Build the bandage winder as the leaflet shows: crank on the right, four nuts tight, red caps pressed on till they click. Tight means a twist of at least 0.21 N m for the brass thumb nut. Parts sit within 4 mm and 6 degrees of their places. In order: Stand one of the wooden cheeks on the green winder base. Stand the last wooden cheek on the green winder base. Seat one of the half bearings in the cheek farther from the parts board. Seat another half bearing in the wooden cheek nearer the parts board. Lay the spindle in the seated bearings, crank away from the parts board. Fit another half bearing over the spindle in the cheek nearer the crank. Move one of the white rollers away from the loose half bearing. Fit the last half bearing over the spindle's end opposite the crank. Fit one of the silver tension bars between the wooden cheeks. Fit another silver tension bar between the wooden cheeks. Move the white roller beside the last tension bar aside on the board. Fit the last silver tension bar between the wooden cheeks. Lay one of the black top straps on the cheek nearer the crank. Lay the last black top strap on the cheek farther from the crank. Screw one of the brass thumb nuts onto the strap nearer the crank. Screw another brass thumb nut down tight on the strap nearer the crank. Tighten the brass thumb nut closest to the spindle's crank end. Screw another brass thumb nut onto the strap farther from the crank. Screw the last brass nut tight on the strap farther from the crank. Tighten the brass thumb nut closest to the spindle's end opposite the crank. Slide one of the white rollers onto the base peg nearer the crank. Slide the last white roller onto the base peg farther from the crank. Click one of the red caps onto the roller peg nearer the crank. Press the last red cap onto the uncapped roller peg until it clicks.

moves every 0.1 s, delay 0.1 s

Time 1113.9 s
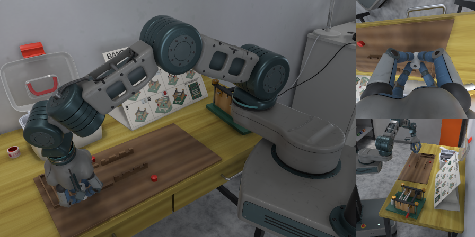C532 R436640389501595530403493524019t500482656i520500657m500520656r481500657e495546390

R548489535499495499500
R549489536499495499500
R548490536499495499500
R548490536499495499500
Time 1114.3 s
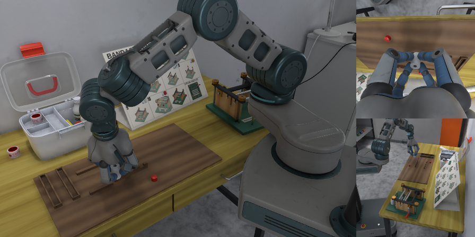C532 R459635405499596529402493516019t500482656i520500657m500520656r481500657e513534403

R549489537499494498500
R549489537499494498500e546479523
R548489536499494499500e547479522
R549489536499493499500e545480520
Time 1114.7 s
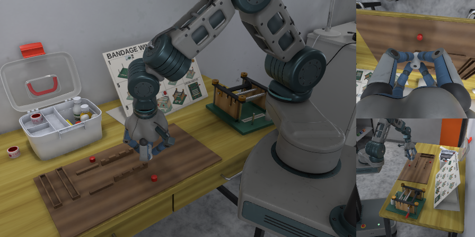C532 R480631421497596527400494507019t500482656i520500657m500520656r481500657e532523414

R548490536499493499500
R548490536499494499500
R548489536500494499500
R548489536500493499500
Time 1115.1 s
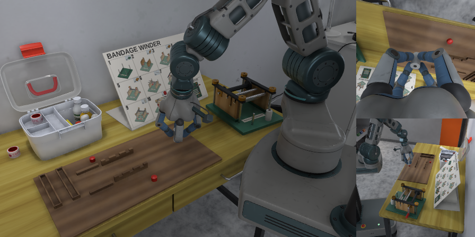C532 R501626436494596526400495497019t500482656i520500657m500520656r481500657e553514422

R548490536499493499500
R549490537499494499500
R548490536500494499500
R548490536500494499500e547496495
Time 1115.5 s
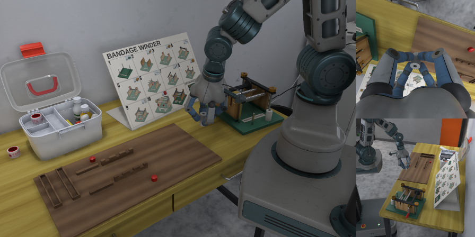C532 R522622451492597524401495487019t500482656i520500657m500520656r481500657e574508427

R548490536500494499500e544499488
R549489536500495500500e539499487
R548489536500495500500e532498488
R547490536500495499500e525500489
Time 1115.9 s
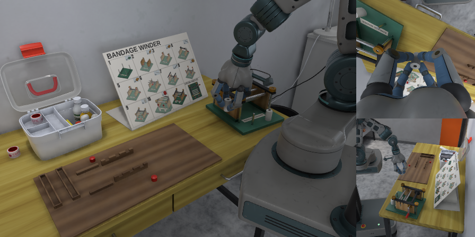C532 R540618465490597523402495479019t500482656i520500657m500520656r481500657e593507423

R548491536500496499500
R547496535500497500500
R539509530500497500500
R530523523
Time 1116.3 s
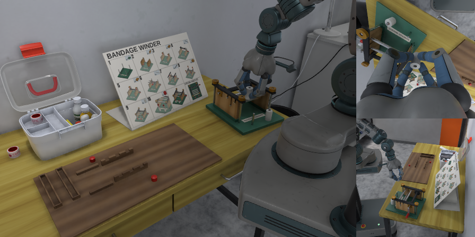C532 R563615482488597521404495473019t500482656i520500657m500520656r481500657e602507420

R518532513
R508535506
R501529501501500500500m501490495r510500495
R499520499
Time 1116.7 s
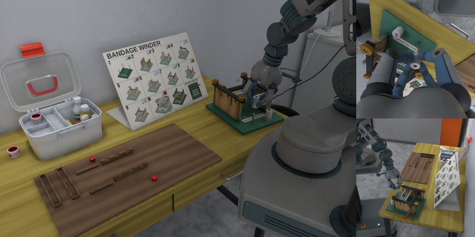C532 R570629487488597521404495471019t500482656i520500657m500520656r481500657e600510430

R499509499
hold
hold
hold
hold
